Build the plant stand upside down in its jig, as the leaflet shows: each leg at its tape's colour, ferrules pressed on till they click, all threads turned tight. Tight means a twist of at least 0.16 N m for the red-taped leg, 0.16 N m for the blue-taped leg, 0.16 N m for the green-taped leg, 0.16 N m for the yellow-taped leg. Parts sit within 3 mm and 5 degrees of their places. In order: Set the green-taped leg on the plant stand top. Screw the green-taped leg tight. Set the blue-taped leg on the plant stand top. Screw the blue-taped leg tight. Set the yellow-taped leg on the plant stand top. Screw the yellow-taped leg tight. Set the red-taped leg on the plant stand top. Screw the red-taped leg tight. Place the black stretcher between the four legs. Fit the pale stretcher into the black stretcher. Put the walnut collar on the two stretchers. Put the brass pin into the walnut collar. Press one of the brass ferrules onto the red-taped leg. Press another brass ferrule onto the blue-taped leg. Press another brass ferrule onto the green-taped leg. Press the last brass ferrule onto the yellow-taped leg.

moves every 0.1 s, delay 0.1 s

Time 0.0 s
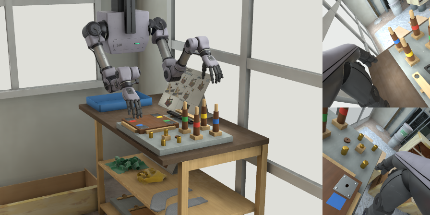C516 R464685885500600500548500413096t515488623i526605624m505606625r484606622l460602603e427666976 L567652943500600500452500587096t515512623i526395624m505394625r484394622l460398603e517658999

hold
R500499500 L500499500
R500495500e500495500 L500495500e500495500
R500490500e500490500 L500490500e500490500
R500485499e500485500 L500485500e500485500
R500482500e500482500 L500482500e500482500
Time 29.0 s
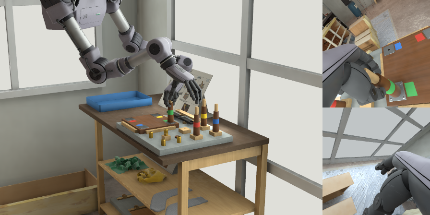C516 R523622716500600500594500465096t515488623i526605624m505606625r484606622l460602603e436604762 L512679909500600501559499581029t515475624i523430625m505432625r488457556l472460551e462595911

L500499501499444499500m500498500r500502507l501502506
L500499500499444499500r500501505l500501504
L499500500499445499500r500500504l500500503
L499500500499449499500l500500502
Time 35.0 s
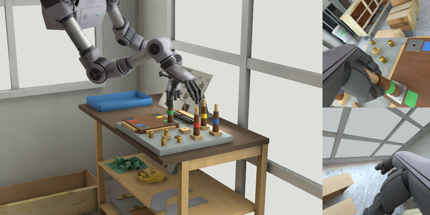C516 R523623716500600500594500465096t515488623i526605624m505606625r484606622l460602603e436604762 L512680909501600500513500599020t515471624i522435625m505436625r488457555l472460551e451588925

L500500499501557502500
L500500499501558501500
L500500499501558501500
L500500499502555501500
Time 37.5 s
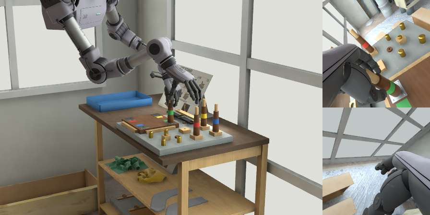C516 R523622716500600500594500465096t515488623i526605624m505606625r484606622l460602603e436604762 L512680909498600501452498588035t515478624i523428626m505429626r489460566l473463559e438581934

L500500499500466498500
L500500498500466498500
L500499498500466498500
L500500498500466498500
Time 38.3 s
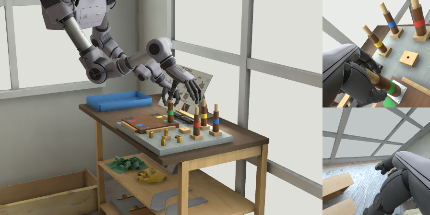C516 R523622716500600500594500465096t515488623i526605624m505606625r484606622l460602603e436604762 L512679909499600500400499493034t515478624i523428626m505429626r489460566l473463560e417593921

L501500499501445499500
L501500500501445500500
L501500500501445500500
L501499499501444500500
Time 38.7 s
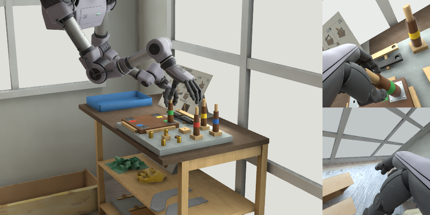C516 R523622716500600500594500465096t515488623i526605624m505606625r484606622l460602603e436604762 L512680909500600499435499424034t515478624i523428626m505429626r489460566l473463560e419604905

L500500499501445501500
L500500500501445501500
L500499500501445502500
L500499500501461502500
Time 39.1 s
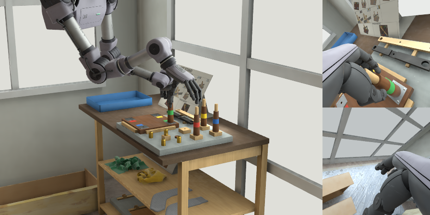C516 R523622716500600500594500465096t515488623i526605624m505606625r484606622l460602603e436604762 L512680909501600499501499400035t515478624i523428626m505429626r489460566l473463560e435610892

L501498500501482501500
hold
hold
hold
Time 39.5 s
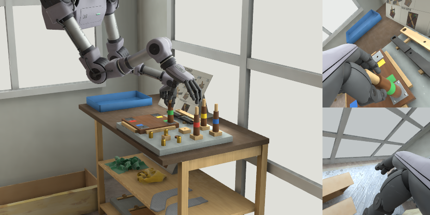C516 R523622716500600500594500465096t515488623i526605624m505606625r484606622l460602603e436604762 L512679909500600500545500411034t515478624i523428626m505429626r489460566l473463560e444610890

hold
Lt500498500i500503500m500503500
L500500500500501500500t500494500i499506500m500506500
Lt500494500
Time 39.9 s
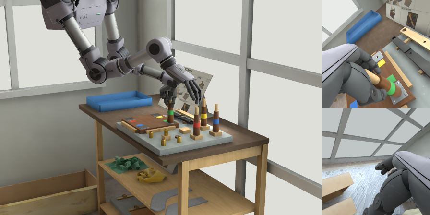C516 R523622716500600500594500465096t515488623i526605624m505606625r484606622l460602603e436604762 L512679909500600500545500410032t515477624i523430626m505431626r489460566l473463560e444610889

L500500500500501500500i499506500m500506500
L500500500500501500500t500499499i500502499m500502499
L500501500500503500500t501491498i500505499m500504498r500500499l500500499
L500500499500511500500t502481494i499508497m500507496r500500497l500500497
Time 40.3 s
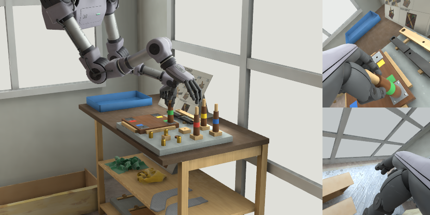C516 R523622716500600500594500465096t515488623i526605624m505606625r484606622l460602603e436604762 L512679909500600500543500410024t515474624i522435625m505436625r489460566l473463559e444610889

L500500499500522500500t502476493i499511497m500510496
L500500500500537500500t502478493i499511496r500500497l500500497
L500500501500549500500i499513496m500511496r500500497l500500498
L500500501500554500500t502478493l500500498
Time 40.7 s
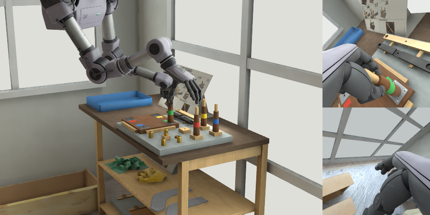C516 R523622716500600500594500465096t515488623i526605624m505606625r484606622l460602603e436604762 L512679909500600500512500401020t515471624i522435625m505436625r489460563l473463556e436610891

L500500501500556499500r500500497l500500498
L500500500499555499500l500499498
L500500500499556499500i499512497r500499497l500499498
L500500500499556500500
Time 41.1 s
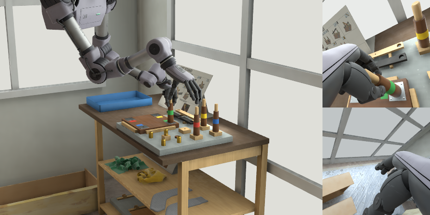C516 R523623716500600500594500465096t515488623i526605624m505606625r484606622l460602603e436603762 L512680909499600500437500422020t515471624i522436625m505437625r489460559l473462554e420605903

L500500500499554500500
L500500500499549499500i499512496r500499498l500499499
L500500500499541499500
L500500500499539500500
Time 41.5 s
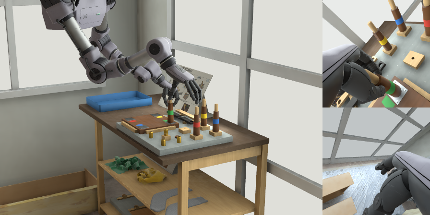C516 R523623716500600500594500465096t515488623i526605624m505606625r484606622l460602603e436604762 L512680909500600501400500496020t515471624i522436625m505437625r488458556l473461552e417594919

L500500500499535500500t501478492m500510496r500499500l500499499
L500500501500533500500
L500500501500533500500
L500500501500534501500
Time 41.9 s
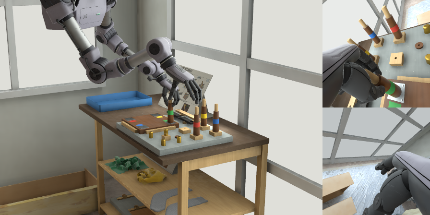C516 R523622716500600500594500465096t515488623i526605624m505606625r484606622l460602603e436604762 L512680909500600500408500540020t515471624i522436625m505437625r488457556l472460551e424586929

L500500500500535501500
L500500500500535501500
L500500500500539501500
L500500500500548501500
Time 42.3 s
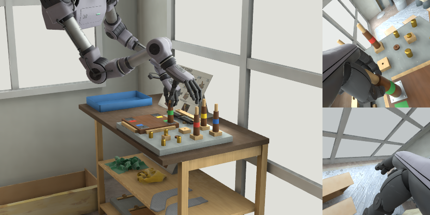C516 R523622716500600500594500465096t515488623i526605624m505606625r484606622l460602603e436604762 L512680909501600501438500579020t515471624i522436625m505437625r488457556l472460551e436580934

L500500500499554501500
L500500500499557502500
L500500500500556502500
L500500500501556501500
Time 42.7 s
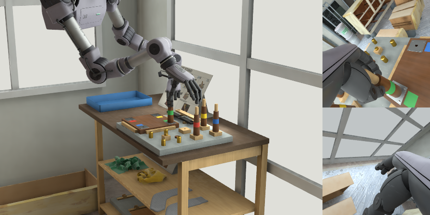C516 R523622716500600500594500465096t515488623i526605624m505606625r484606622l460602603e436604762 L512680909501600499519500598020t515471624i522436625m505437625r488457556l472460551e450588926

L500500500501555501500
L500500500502555501500
L500500499502557501500
L500500500502557501500
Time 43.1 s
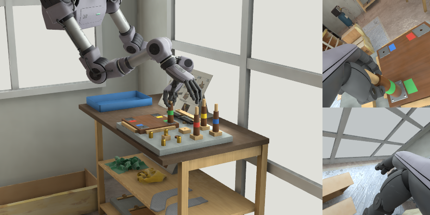C516 R523622716500600500594500465096t515488623i526605624m505606625r484606622l460602603e436604762 L512680909501600499584499554020t515471624i522436625m505437625r488457556l472460551e463596909

L500500499502545502500
L500500499502522501500
L500500499502506501500
hold
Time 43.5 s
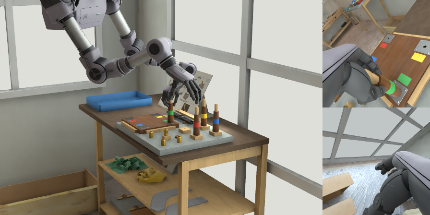C516 R523622716500600500594500465096t515488623i526605624m505606625r484606622l460602603e436604762 L512680909500600499600500507020t515471624i522436625m505437625r488457556l472460551e464602897

hold
hold
L500500500500498500500t501489497i500506498m500505498
L500500500500495500500t500499500i500500501m500501500
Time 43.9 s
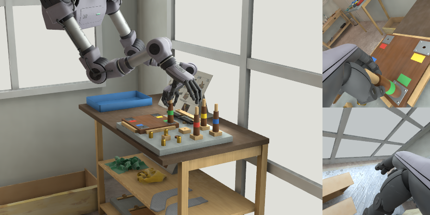C516 R523622716500600500594500465096t515488623i526605624m505606625r484606622l460602603e436604762 L512680909499600500600501507020t515471624i522436625m505437625r488457556l472460551e465602897

L500500500500485500500t500501500i500499500m500499500
L500500500500473499500
L500500501500458499500t500500499i500499499m500499499
L499500501500448500500t500501500m500499500
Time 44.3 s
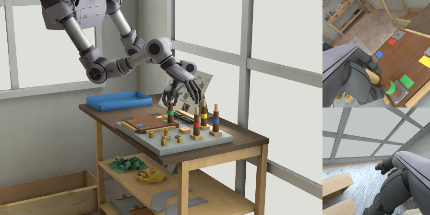C516 R523622716500600500594500465096t515488623i526605624m505606625r484606622l460602603e436604762 L512680909500600500594500534024t515473624i522434626m505435625r488457556l472460551e465600900

L500500501500442500500t501504500i500495500m500495500
L500500501499442500500t501505500m500494500r500502504l500501504
L499499500499443499500t500503500r500503506
L499499501499442499500r500503507l500501504
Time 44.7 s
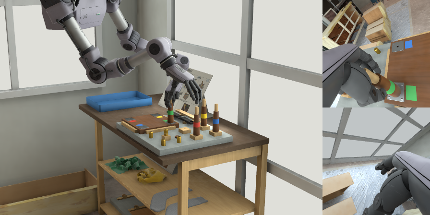C516 R523622716500600500594500465096t515488623i526605624m505606625r484606622l460602603e436604762 L512680909500600501538499592033t515478624i523429625m505430625r488458558l472461553e458593916

L499499500499441499500r500501506l500501504
L500500500499442499500l500501504
L499500500499450499500l500501503
L499500500499459498500t500500501
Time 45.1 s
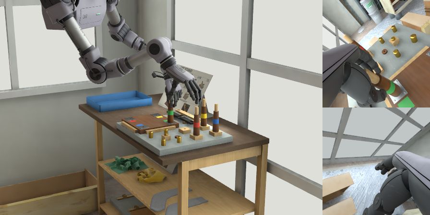C516 R523622716500600500594500465096t515488623i526605624m505606625r484606622l460602603e436604762 L512680909499600502465498594034t515478624i523429625m505429625r489460565l473462558e442583931

L500500500500463498500
L499500500500464499500
L499500499500466499500
L500500499500467498500
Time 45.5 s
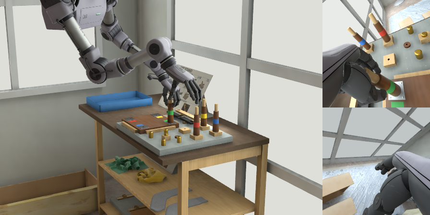C516 R523622716500600500594500465096t515488623i526605624m505606625r484606622l460602603e436604762 L512680909498600500417498555034t515478625i523429625m505429625r489460565l473462559e430582933

L500500498500467498500
L500500498501466499500
L500500499501464499500
L500501499501462499500
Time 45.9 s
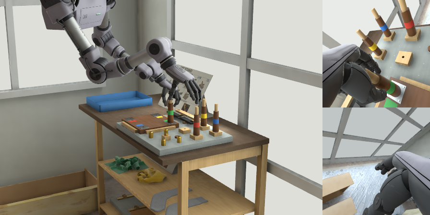C516 R523622716500600500594500465096t515488623i526605624m505606625r484606622l460602603e436604762 L512680909499600500400499509034t515478625i523429625m505429625r489460565l473462559e420590925

L500501500501454499500
L501500500501446499500
L501500500501442499500
L501500500501442500500
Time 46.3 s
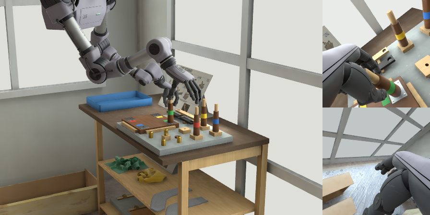C516 R523622716500600500594500465096t515488623i526605624m505606625r484606622l460602603e436604762 L512680909500600499418499443034t515478625i523429625m505429625r489460565l473462559e416599912

L500499500501442500500
L500499499502442501500
L500500499501442501500
L501500499501443501500
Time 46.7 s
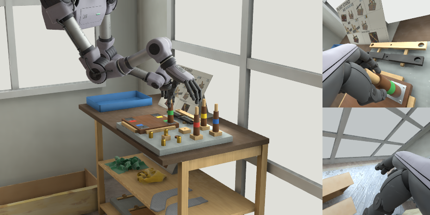C516 R523622716500600500594500465096t515488623i526605624m505606625r484606622l460602603e436604762 L512680909501600499489499401034t515478625i523429625m505429625r489460565l473462559e428609896

L500499501501442501500
L501498500501447502500
L501498500501467502500
L500499500
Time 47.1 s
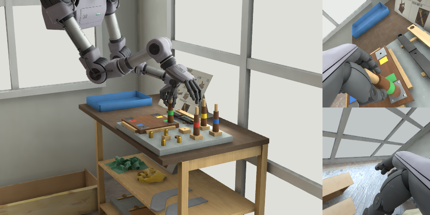C516 R523622716500600500594500465096t515488623i526605624m505606625r484606622l460602603e436604762 L512680909501600500561499421034t515478625i523429625m505429625r489460565l473462559e447610889

L498500500500498501500
hold
hold
Lt500496500i500502500m500501501
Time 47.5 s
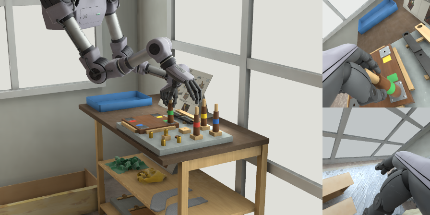C516 R523622716500600500594500465096t515488623i526605624m505606625r484606622l460602603e436604762 L512680909500600500565500424034t515478625i523429625m505429625r489460565l473462559e450609889

Lt500494500i500505500m500504501
L500500500500501500500t500494500i500505500m500505500
Lt500494500i499505500m500506500
L500500500500502500500t500499500i499505500m500506500
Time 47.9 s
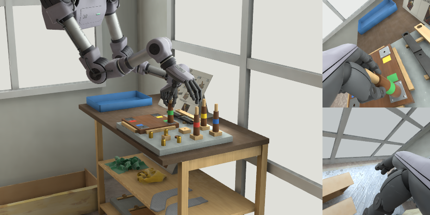C516 R523622716500600500594500465096t515488623i526605624m505606625r484606622l460602603e436604762 L512680909500600500564500423025t515473625i522433625m505433626r489460565l473462559e450609889

L500500501500503500500i500501500m500506500
L500501500500511500500t501491498i500504499m500503499
L500501500500522500500t502475492i499510497m500508496r500499498l500500498
L500501500500537500500t503470489i499513496m500511494r500500497
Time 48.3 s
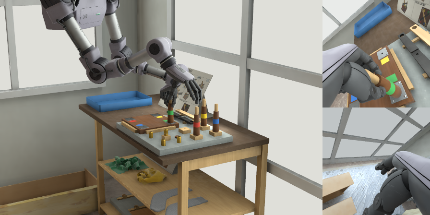C516 R523622716500600500594500465096t515488623i526605624m505606625r484606622l460602603e436604762 L512680909500600500555500416022t515472625i522435626m505436626r489460565l473462559e448610889

L500500501500549500500t503469488i499515495m500513494r500500497l500500497
L500500501500556499500t504466486i499517494m500515493r500500497
L500500501500557499500t504464483i499519493m500516492r500500497l500500498
L500500501500556499500r500500497l500500498
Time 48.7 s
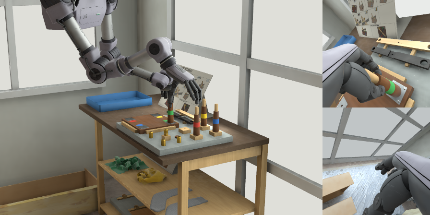C516 R523622716500600500594500465096t515488623i526605624m505606625r484606622l460602603e436604762 L512680909499600500487500401019t515470625i522435625m505437625r489460561l473462556e432610892

L500500501500558499500r500499497l500500498
L500500501500556499500r500499497l500499498
L500500501500556500500
L500500501499556500500
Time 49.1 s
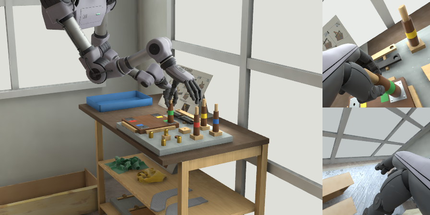C516 R523622716500600500594500465096t515488623i526605624m505606625r484606622l460602603e436604762 L512680909500600501418500443019t514470624i522436625m505436625r488459557l473462553e418603906

L500500501499553500500t505464484r500499499l500499498
L500499501499547500500
L501499501499538500500
L501500501499535500500
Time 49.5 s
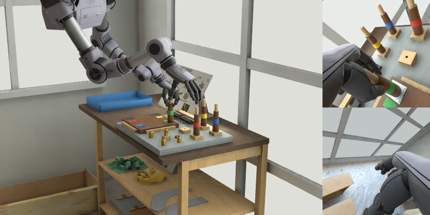C516 R523623716500600500594500465096t515488623i526605624m505606625r484606622l460602603e436604762 L512680909500600501400499506019t514470624i522436625m505436625r488458556l472461551e418592922

L501500501499534500500
L501500501500533500500
L501500501500534501500
L501500501500535501500
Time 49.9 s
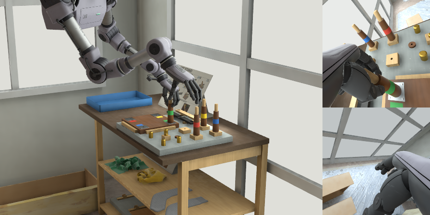C516 R523622716500600500594500465096t515488623i526605624m505606625r484606622l460602603e436603762 L512680909501600501418500558019t514470624i522436625m505436625r488458556l472461551e427584931

L501500501500539501500
L501500500499544501500
L501499500499540501500
L501499500499534501500
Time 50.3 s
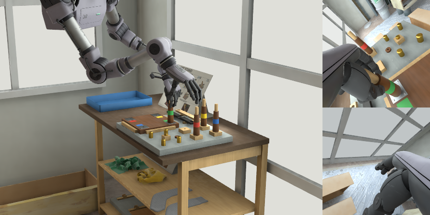C516 R523623716500600500594500465096t515488623i526605624m505606625r484606622l460602603e436604762 L512680909501600501463499593019t514470624i522435625m505436625r488458556l472461551e440581933

L501499500500529501500
L501499500500528501500
L501499500500528501500
L501500499500528501500
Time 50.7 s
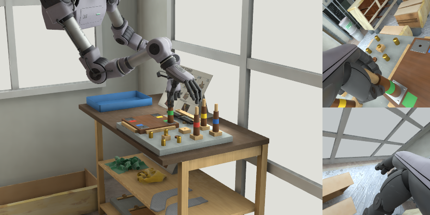C516 R523622716500600500594500465096t515488623i526605624m505606625r484606622l460602603e436604762 L512680909501600500505500600019t514470624i522435625m505436625r488458556l472461551e449587927

L501499499500528501500
L500499499500528500500
L500500499500528500500
L500500500501528501500
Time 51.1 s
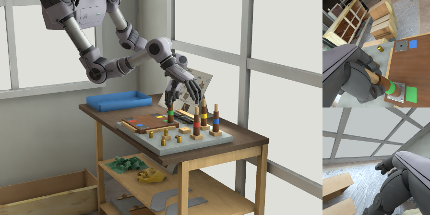C516 R523622716500600500594500465096t515488623i526605624m505606625r484606622l460602603e436604762 L512680909501600500545500590019t515470624i522435625m505437625r488458556l472461551e456592919

L500499500501522501500
L499499500500516501500
L499500500500511501500
L499500500501510501500
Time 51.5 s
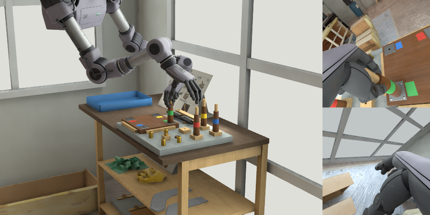C516 R523622716500600500594500465096t515488623i526605624m505606625r484606622l460602603e436604762 L512680909500600500568500573019t518470624i522435625m505437625r488458556l472461551e462595911

L499500501500498500500
L499500501t499464484r500499499l500499500
hold
hold
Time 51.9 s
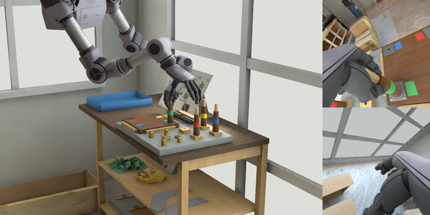C516 R523622716500600500594500465096t515488623i526605624m505606625r484606622l460602603e436604762 L512680909500600500568500574019t518470624i522435625m505437625r488457556l472460551e462595911

hold
L500499500t499476492i499513496m500510496
L500497500500499500500t500494498i500503499m500503499
L500488500500492500500t500501500i500499500m500499500
L500476501500484500500
L502462502500473499500i500499500m500499500
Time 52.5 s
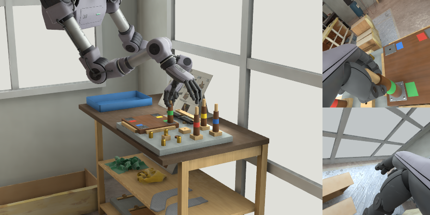C516 R523622716500600500594500465096t515488623i526605624m505606625r484606622l460602603e436604762 L512679909500600500564500577022t518472625i522434626m505437625r488457555l472460551e461594913

L506455498500464499500t500502500i500499500m500498500r500501501l500501501
L522462485499457500500t499505500i500495500m500494500r500501505l500501504
L541476473498453500500t498508500i501492500m500491500r500503506l500501504
L552487466498451500500t498509500i501490500m500490500r500502507l500501505
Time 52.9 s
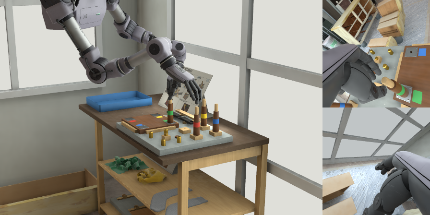C516 R523623717500600500594500465096t515488623i526605624m505606625r484606622l460602603e436603762 L516663908501600502521498598026t517473624i522432626m505434625r488458557l472461553e452578933

L555493467498451500500t498510500i501490500m500489500r500501505l500501504
L556497466499450499500t499509500i501492500m500492500r500500504l500501504
L556497466499451498500i500496500
L557497466500450498500i500499500
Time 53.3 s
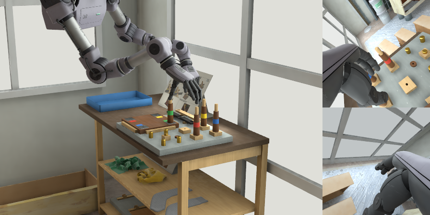C516 R523622716500600500594500465096t515488623i526605624m505606625r484606622l460602603e436604762 L538659894499600501453499588050t515485625i524419626m505420625r489460565l473462558e453586926

L557498466500451498500
L552501469500455498500
L546504472501459499500
L533509479501467499500
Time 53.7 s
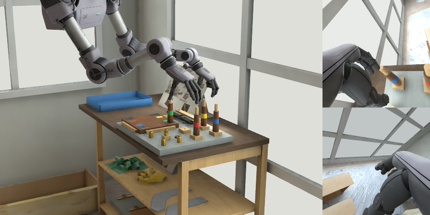C516 R523622716500600500594500465096t515488623i526605624m505606625r484606622l460602603e436604762 L561659881499600499407500537054t515488624i524418626m505419625r489460566l473462560e459602900

L520512486501477499500
L509510494501487499500
L504504497
hold
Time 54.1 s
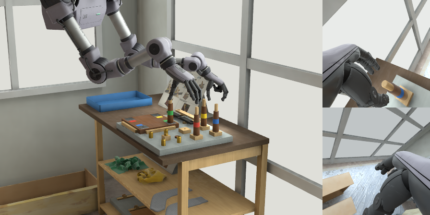C516 R523622716500600500594500465096t515488623i526605624m505606625r484606622l460602603e436604762 L571663875499600499400499503054t515488625i524418626m505419625r489460566l473462560e466606882

hold
L500511499501500500500t500498500i500502500m500502500
L500524499t500494500i500505500m500505500
L499535499t500491500i499508500m500508500
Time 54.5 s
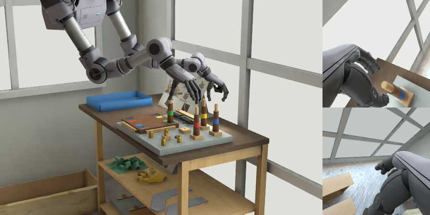C516 R523622716500600500594500465096t515488623i526605624m505606625r484606622l460602603e436604762 L571665875500600500400500501054t515487624i524419626m505419625r489460566l473462560e466606881

L500537500t500489500i499510500m500510500
L500531500t500489500i499511500m500511500
L500521500500500499500t500490500i499511500m500510500
L500510501t500496500i499506500m500505500
